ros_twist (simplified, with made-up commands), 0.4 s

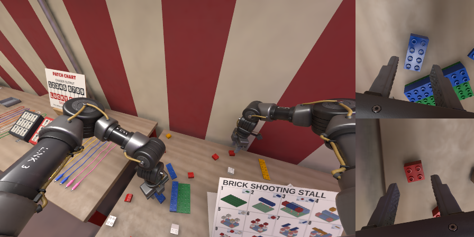R 546 -410 74, 1 1 -100, -98 19 -1, 46. L 347 65 73, 0 0 -100, 62 -78 0, 46. Base. Head -6 40. Camera 134 -9 691, 76 -8 -64, -10 -99 0

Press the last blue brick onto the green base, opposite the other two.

right_twist: {linear: {x: 0.000, y: 0.000, z: 0.000}, angular: {x: 0.00, y: 0.00, z: 0.00}}
right_gripper: {position: 0.046}
left_twist: {linear: {x: 0.000, y: -0.002, z: -0.026}, angular: {x: 0.00, y: 0.00, z: 0.01}}
left_gripper: {position: 0.046}
cmd_vel: {linear: {x: 0.000, y: 0.000}, angular: {z: 0.000}}
head: {pan: 0.00, tilt: 0.00}
